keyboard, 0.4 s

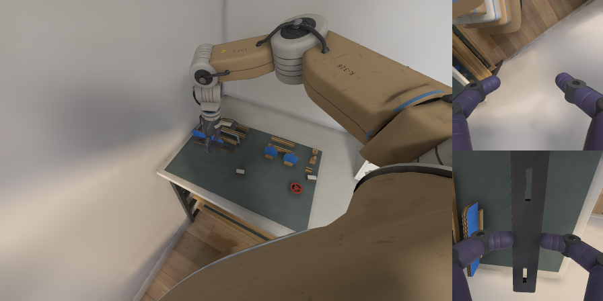R -45 511 427, 0 100 0, -33 0 -94, 24, tips 0 -22 130, 0 19 130. L -339 147 -91, -1 100 0, -87 -1 -49, 60, tips 0 39 146, 0 -38 146. Base. Head -31 52. Camera 650, 0 78 62, 100 0 0

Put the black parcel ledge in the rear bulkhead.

R> a2 x15 L> a3 s1 B -17 -15 -2.9
